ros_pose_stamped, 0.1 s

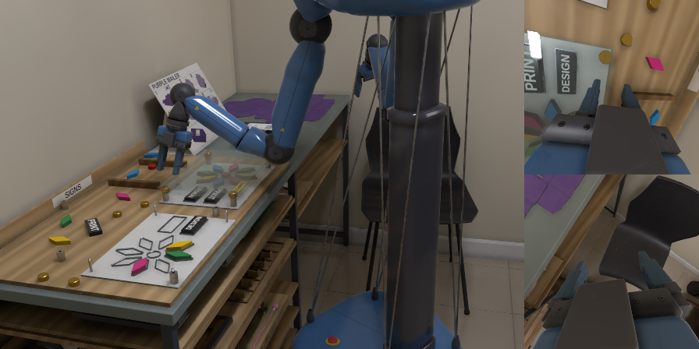R 441 -469 971, 41 -28 -87, -29 -94 17, 94. L 402 510 918, 7 30 -95, 86 47 21, 41. Base. Camera -1111 1428 1533, 71 -61 -35, -66 -75 -5
right_pose: {position: {x: 0.4412, y: -0.4687, z: 0.9712}, orientation: {x: 0.958, y: -0.125, z: 0.230, w: 0.117}}
right_gripper: {position: 0.0940}
left_pose: {position: {x: 0.4019, y: 0.5100, z: 0.9177}, orientation: {x: -0.491, y: -0.857, z: -0.148, w: 0.046}}
left_gripper: {position: 0.0408}
base: {forward: 0.0000, left: 0.0000, turn_left: 0.000}

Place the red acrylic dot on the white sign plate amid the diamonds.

right_pose: {position: {x: 0.4415, y: -0.4689, z: 0.9710}, orientation: {x: 0.958, y: -0.125, z: 0.230, w: 0.117}}
left_pose: {position: {x: 0.4669, y: 0.4861, z: 0.9182}, orientation: {x: -0.492, y: -0.861, z: -0.127, w: 0.037}}
base: {forward: 0.0001, left: 0.0000, turn_left: 0.000}
